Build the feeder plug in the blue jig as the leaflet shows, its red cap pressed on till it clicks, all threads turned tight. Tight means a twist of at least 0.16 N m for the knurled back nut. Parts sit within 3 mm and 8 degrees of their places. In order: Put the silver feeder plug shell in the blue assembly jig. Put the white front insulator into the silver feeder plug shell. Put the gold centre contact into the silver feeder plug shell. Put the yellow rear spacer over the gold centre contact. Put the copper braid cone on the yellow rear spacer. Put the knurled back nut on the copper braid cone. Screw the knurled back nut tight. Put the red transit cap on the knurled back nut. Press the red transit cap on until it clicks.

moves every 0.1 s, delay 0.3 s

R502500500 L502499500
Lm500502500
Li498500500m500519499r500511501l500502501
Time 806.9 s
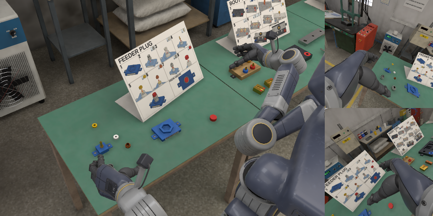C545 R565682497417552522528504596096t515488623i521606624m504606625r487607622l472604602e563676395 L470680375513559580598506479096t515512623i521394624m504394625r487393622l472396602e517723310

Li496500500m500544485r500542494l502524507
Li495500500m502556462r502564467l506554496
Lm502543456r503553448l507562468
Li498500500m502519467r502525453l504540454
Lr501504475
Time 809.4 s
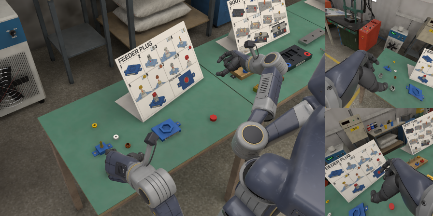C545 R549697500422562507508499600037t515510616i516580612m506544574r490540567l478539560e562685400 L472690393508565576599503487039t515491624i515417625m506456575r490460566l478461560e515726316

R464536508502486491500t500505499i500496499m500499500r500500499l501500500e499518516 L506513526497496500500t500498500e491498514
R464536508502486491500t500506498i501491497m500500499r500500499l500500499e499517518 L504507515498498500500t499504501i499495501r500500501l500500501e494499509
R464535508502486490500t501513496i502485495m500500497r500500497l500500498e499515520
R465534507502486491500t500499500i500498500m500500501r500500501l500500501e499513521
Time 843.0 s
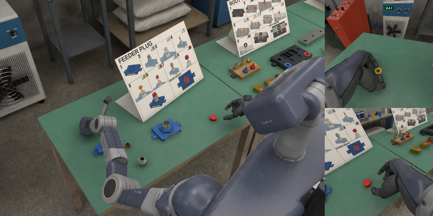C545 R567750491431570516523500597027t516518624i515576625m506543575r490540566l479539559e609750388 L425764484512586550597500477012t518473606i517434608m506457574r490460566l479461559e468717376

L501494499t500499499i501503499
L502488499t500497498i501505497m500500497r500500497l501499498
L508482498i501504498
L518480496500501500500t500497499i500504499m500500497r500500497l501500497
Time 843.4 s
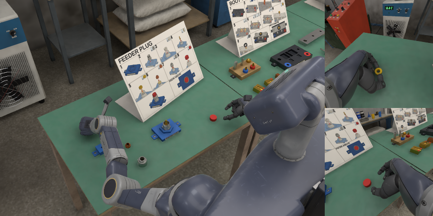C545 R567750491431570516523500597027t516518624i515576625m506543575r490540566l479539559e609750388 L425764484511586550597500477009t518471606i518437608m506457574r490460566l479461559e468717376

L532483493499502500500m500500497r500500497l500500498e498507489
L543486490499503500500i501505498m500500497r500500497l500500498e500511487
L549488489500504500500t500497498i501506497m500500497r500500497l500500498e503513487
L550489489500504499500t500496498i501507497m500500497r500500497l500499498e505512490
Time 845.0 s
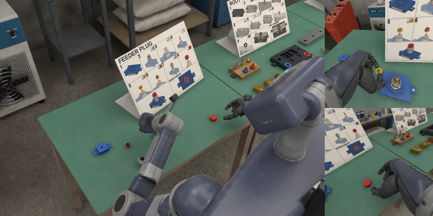C545 R567750491431570516523500597027t516518624i515576625m506543575r490540566l479539559e609750388 L491745470519586548593500463009t518470607i518438608m506455563r490458556l478458551e475730369

Lt500498499i500504498m500500501
Lt500497499i500505498
Lm500500499r500500499l501500499
Li501505498
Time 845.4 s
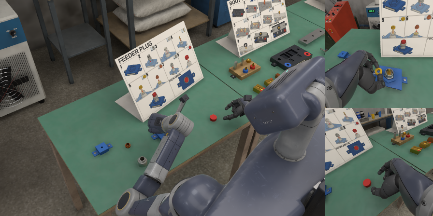C545 R567750491431570516523500597027t516518624i515576625m506543575r490540566l479539559e609750388 L498744469520586548592500461009t518471606i518438608m506456566r490458559l478459553e477730370

L499499499
Li501504498
Lt500498499m500500501r500500501l500500501
Lt500499499
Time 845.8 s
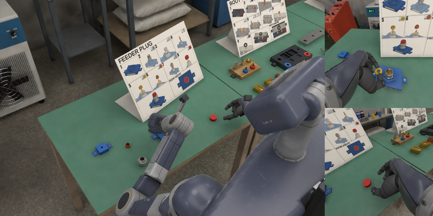C545 R567750491431570516523500597027t516518624i515576625m506543575r490540566l479539559e609750388 L498744469520586547592500461008t518470607i518438608m506456566r490459558l479460553e477730370

Lm500500502r500500502
Lt499499499
L503500505l501500501
L507500515
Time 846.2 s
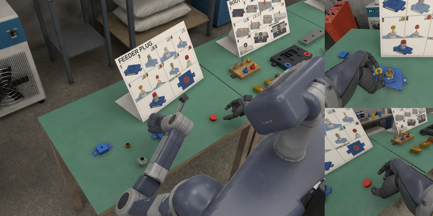C545 R567750491431570516523500597027t516518624i515576625m506543575r490540566l479539559e609750388 L498744469520586547592500461008t518470607i518438608m506456567r490459559l478460554e477730370

L509502520
L508506517
L505508510
L502510503
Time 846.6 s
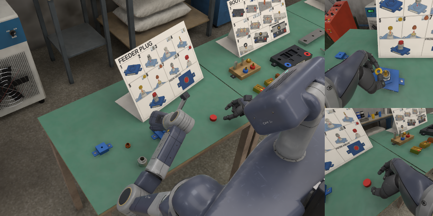C545 R567750491431570516523500597027t516518624i515576625m506543575r490540566l479539559e609750388 L500745473520586547592500461009t518470607i518438608m506456568r490459560l479460555e478729373

L500511499i500502499
L500510499t501500500i500501500e499502497
L500507499t500502500i500498500e498500498
Lt500503500i500497500
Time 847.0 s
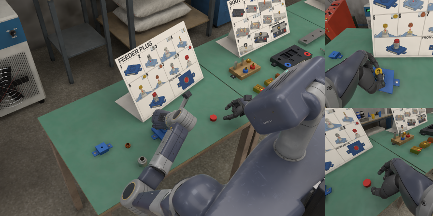C545 R567750491431570516523500597027t516518624i515576625m506543575r490540566l479539559e609750388 L502749478520586547592500461009t518470607i518438608m506456568r490459560l479460555e480728377

L500501499t499505500i500496499
L500500499t499505500i499494499m500500502r500500501l500500501
Li499495500m500501504r500500502l500501502
Lm500501505l500502503
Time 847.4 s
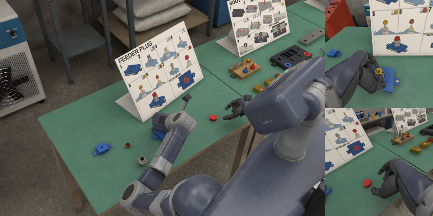C545 R567750491431570516523500597027t516518624i515576625m506543575r490540566l479539559e609750388 L502752478520586547592500461012t518473607i518435608m506456568r490459560l479460555e480729376

L498493497r500500502
L496483493t500499500m500500503r500500502l500500502
L487481486500498500500t500501500i500499500r500500502
L473487478500497500500r500500502l501500502
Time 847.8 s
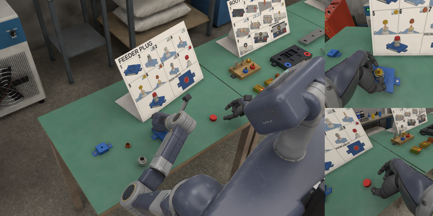C545 R567750491431570516523500597027t516518624i515576625m506543575r490540566l479539559e609750388 L502752477520586547592500461018t517477607i517430608m506457572r490459562l478461557e480729376

L463495472500496500500t500501500e486508471
L459501470500495500500r500501501e488509467
L458505471500495500500r500501501e493511465
L459509471500495500500e497512465
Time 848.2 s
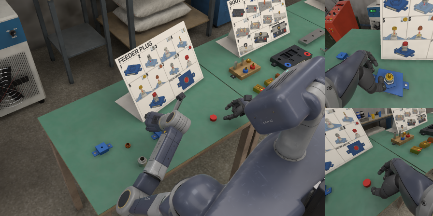C545 R567750491431570516523500597027t516518624i515576625m506543575r490540566l479539559e609750388 L493745470518586548593500464019t517477607i517429608m506457574r490459565l479461559e477730372

L460512472500495500500e501512466
L462514473500495500500e504511468
L467513477500496500500
L476510483499497500500
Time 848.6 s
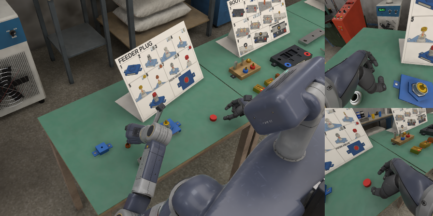C545 R567750491431570516523500597027t516518624i515576625m506543575r490540566l479539559e609750388 L475748458515586549596500471020t517478607i517429608m506457574r490460566l479461560e474734356

L486506489499498500500
L494502495
hold
hold
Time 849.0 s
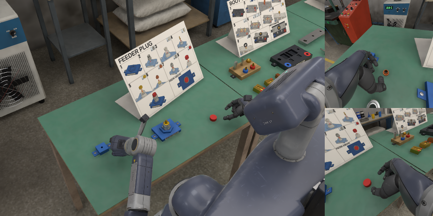C545 R567750491431570516523500597027t516518624i515576625m506543575r490540566l479539559e609751388 L461753449512586550597500477020t517478607i517429608m506457574r490460566l479461560e476739344

L501505504
L502512508
L504516512
L504518514501499500500e500498509
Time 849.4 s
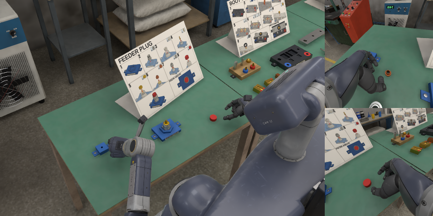C545 R567750491431570516523500597027t516518624i515576625m506543575r490540566l479539559e609751388 L461754449512586550597500477020t517478607i517429608m506457574r490460566l479461560e476739343

L503515513
L503510509t500495500i500505500
L502506504
L501503501i500505500
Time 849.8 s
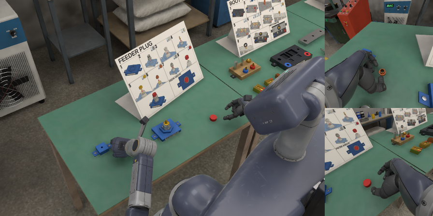C545 R567750491431570516523500597027t516518624i515576625m506543575r490540566l479539559e609750388 L462762454512586550597500478020t517478607i517429608m506457574r490460566l479461560e477739346

Li501505500
Lt500499500
Lt500498500
L500500499t500497500
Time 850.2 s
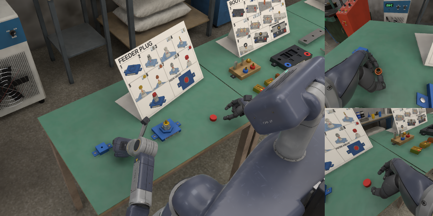C545 R567750491431570516523500597027t516518624i515576625m506543575r490540566l479539559e609750388 L462764456512586550597500478013t517473607i517434608m506457574r490460566l479461560e477739348

hold
L500495499t500499499i500504499m500500499l500499499
L501489500t500496498i501507497m500500497r500500497l500500498
L506482502500501501500l501500497
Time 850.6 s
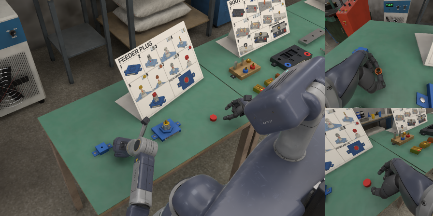C545 R567750491431570516523500597027t516518624i515576625m506543575r490540566l479539559e609750388 L462764456512586550597500478010t518471607i518437608m506457574r490460566l479461560e477739348

L514477504500503501500i501504498m500500497r500500497l501500497
L527477508500504500500t500497499m500500497r500500497e494492516
L539479512500505500500m500500497r500500497l500500497e495491522
L544481515500506500500t500498499m500500497l500500498e499491526
